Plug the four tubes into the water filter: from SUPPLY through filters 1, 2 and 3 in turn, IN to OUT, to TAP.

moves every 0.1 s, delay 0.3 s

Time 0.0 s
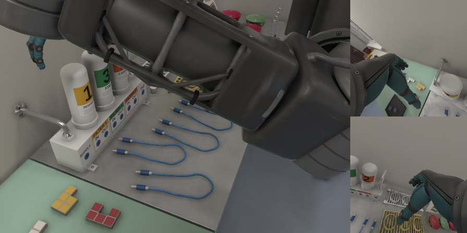C541 R506583489490599498423493563096t515488623i521606624m504606625r487607622e614565500 L438585400501600503584497554096t515512623i521394624m504394625r487393622e467521322

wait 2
R500500499 L500500499 B500499500
R499500498 L499500498 B500498500
R499500498 L499500498 B500497500
R498500497 L498500497 B500497500
R498500496 L498500496 B500496500
R498500495 L498500495 B500495500
R498500495 L498500495 B500494500
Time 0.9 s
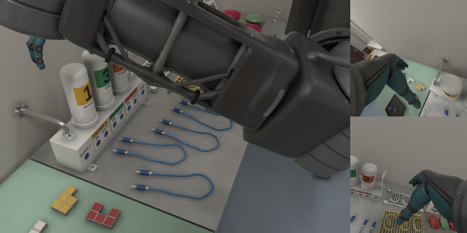C541 R506583489490599499423493563096t515488623i521606624m504606625r487607622e614565501 L438585400501600503584497554096t515512623i521394624m504394625r487393622e468521322

R498500494 L498500494 B500494500
R497500493 L497500493 B500493500
R496500492 L496500492 B500492500
R496500492 L496500492 B500491500
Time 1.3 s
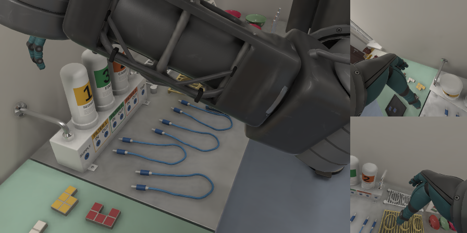C541 R506583489490599499423493563096t515488623i521606624m504606625r487607622e612568503 L438585399501600503584497554096t515512623i521394624m504394625r487393622e468521322

R496500492 L496500492 B500490500
R496500491 L496500491 B500490500
R496500490 L496500490 B500489500
R495500489 L495500489 B500488500
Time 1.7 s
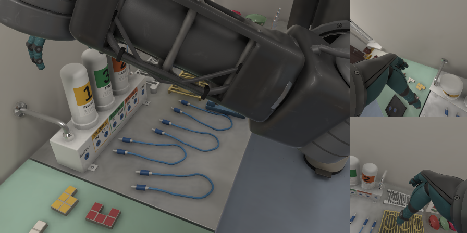C541 R506583488490599499423493563096t515488623i521606624m504606625r487607622e609572506 L438585399501600503584497554096t515512623i521394624m504394625r487393622e469521322

R495500488 L495500489 B500488500
R495500488 L495500489 B500488500
R494501487 L495500487e501497489 B500487500
R494500488 L494500487 B500486500
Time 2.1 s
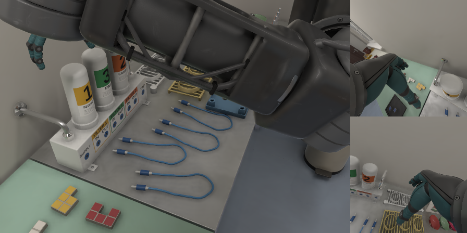C541 R506583488489599498423493563096t515488623i521606624m504606625r487607622e605576510 L438585399501600503584497554096t515512623i521394624m504394625r487393622e471522322

R494500488 L494500487 B500485500
R494500487 L494500486 B500485500
R493500485 L494500486 B500485500
R493500485 L493500486 B500485500
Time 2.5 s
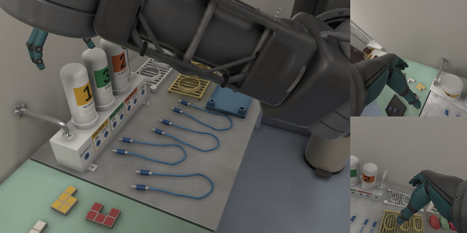C541 R506583488489599499423493563096t515488623i521606624m504606625r487607622e600580515 L438585399501600503584497554096t515512623i521394624m504394625r487393622e473521322

R493500485 L493500485 B500484500
R494500485 L494500485 B500483500
R494500485 L494500485 B500483500
R493500485 L493500485 B500483500
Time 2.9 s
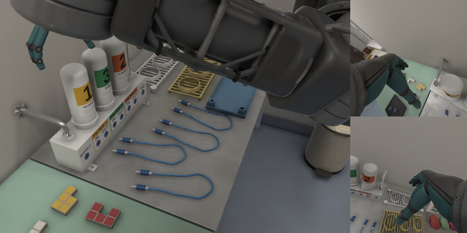C541 R506583488489599499423493563096t515488623i521606624m504606625r487607622e595583520 L438585399501600503584497554096t515512623i521394624m504394625r487393622e476522322

R492500484 L492500484e503499487 B500483500
R493500484 L493500485 B501483500
R493500484 L494500485 B501483500
R492500485 L493500484 B500483500
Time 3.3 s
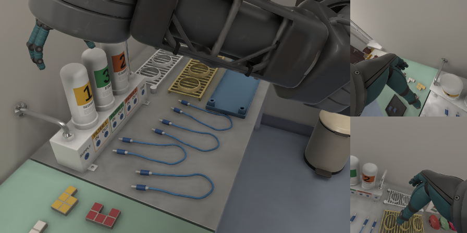C541 R506583488489599499423493563096t515488623i521606624m504606625r487607622e590585524 L438585399501600503584497554096t515512623i521394624m504394625r487393622e479523323

R493501484 L493500483 B499483500
R493500484e482499494 L493500484 B500482500
R493500483e483495496 L493500485 B501482500
R492499485e485492497 L492499485 B500483500
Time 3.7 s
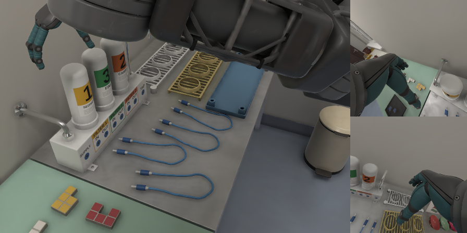C541 R506583488489599499423493563096t515488623i521606624m504606625r487607622e584586528 L438585399501600503584497554096t515512623i521394624m504394625r487393622e483523324

R493500484e486490498 L493500484 B499483500
R494501483e486489498 L494501483 B500483500
R493500485e486490497 L493500485 B501483500
R492499485e486489497 L492499485 B500483499
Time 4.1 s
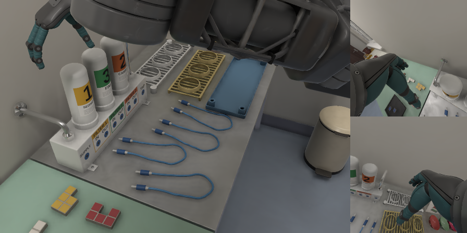C541 R506583488489599499423493563096t515488623i521606624m504606625r487607622e580585533 L438585399501600503584497554096t515512623i521394624m504394625r487393622e488525325

R493500485e487488497 L493500484 B500484500
R494500485e487490496 L495501485 B500484500
R493499485e487490495 L493499486 B500484500
R494500486e488490496 L494500486 B500485500
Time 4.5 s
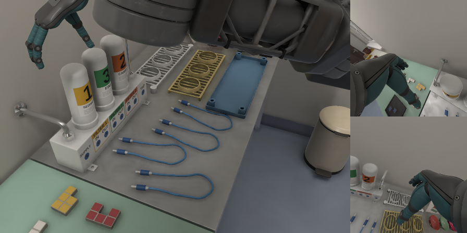C541 R506583488490599499423493563096t515488623i521606624m504606625r487607622e577580539 L437585399501600503584497554096t515512623i521394624m504394625r487393622e493526326

R494500487e488492495 L494500487 B500485500
R494500487e488493494 L494500487 B500485500
R494499487e488493494 L494500487 B500486500
R495500488e490493495 L494500488 B500487500
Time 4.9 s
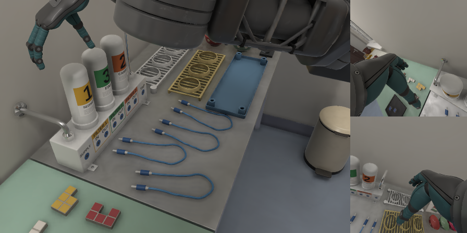C541 R506583488490599499423493563096t515488623i521606624m504606625r487607622e574576544 L438585399501600503584497554096t515512623i521394624m504394625r487393622e497528328

R495500488e491494495 L494500488 B500487500
R495500489e490494493 L495500489 B500488500
R495500489e491495495 L496500490 B500488500
R495500489e491495494 L496500489 B500489500
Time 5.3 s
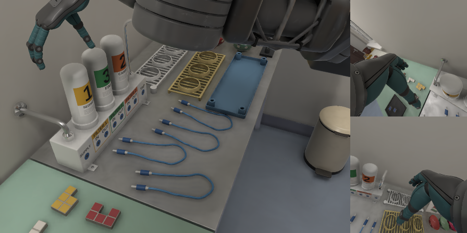C541 R506583488490599499423493563096t515488623i521606624m504606625r487607622e571572547 L438585399501600503584497554096t515512623i521394624m504394625r487393622e501529330

R496500491e492496494 L496500490 B500490500
R496500491e493496495 L496500491 B500490500
R496500491e493496495 L496500492 B500491500
R496500493e494498495 L496500493 B500492500
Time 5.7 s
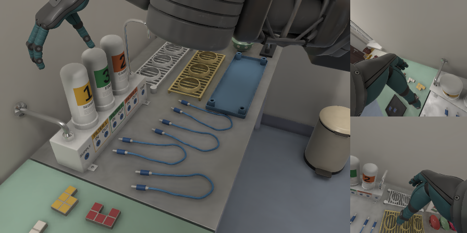C541 R506583488490599499423493563096t515488623i521606624m504606625r487607622e569570549 L438585399501600503584497554096t515512623i521394624m504394625r487393622e505530332

R497499493e494497495 L497500493 B500493500
R497500493e495497496 L497500493 B500493500
R498500495 L498500495 B500494500
R498500496 L498499496 B500495500
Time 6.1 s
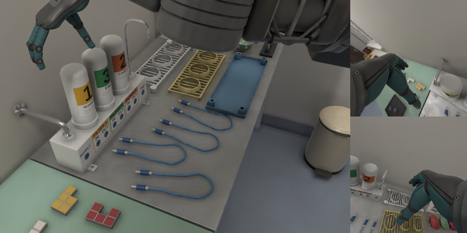C541 R506583488490599499423493563096t515488623i521606624m504606625r487607622e568569550 L438585399501600503584497554096t515512623i521394624m504394625r487393622e507531333

R498500496 L498500496 B500495500
R498500496 L498500496 B500496500
R499500498 L499500498 B500497500
R499500498 L499500498
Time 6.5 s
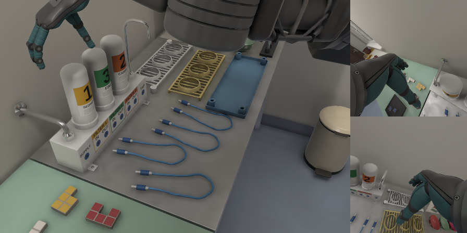C541 R506583488490599498423493563096t515488623i521606624m504606625r487607622e567568551 L438585399501600503584497554096t515512623i521394624m504394625r487393622e509532334

hold
hold
hold
hold
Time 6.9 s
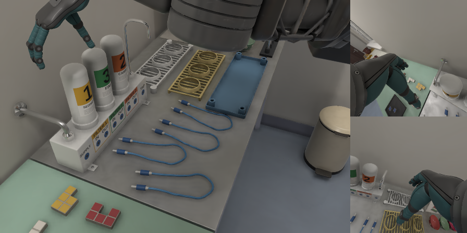C541 R506583488490599498423493563096t515488623i521606624m504606625r487607622e567568551 L438585399501600503584497554096t515512623i521394624m504394625r487393622e510532335

hold
Li499500500m500513500r500505501
Li496500500m500539491r500528499
Li495500500m501556468r501560477
Li495500500m502547454r502559452
Lm502523460r505534447
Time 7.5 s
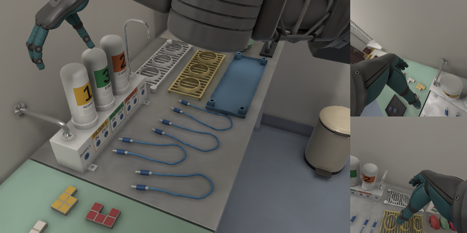C541 R506583488490599498423493563096t515488623i521606624m504606625r487607622e567568551 L438585399501600503584497554096t515512623i521394624m504396625r487394622e510532335

Lm501506479
Lm501501492r500501491
Lr500500497
Lm500500499
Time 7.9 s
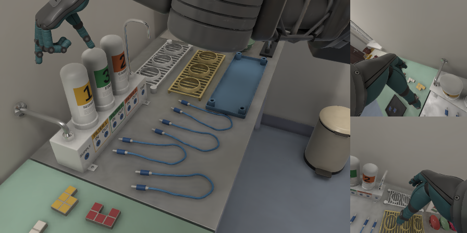C541 R506583488490599498423493563096t515488623i521606624m504606625r487607622e567568551 L438585399501600503584497554072t515512623i515395624m506456582r490460579e510532335

hold
hold
hold
hold
hold
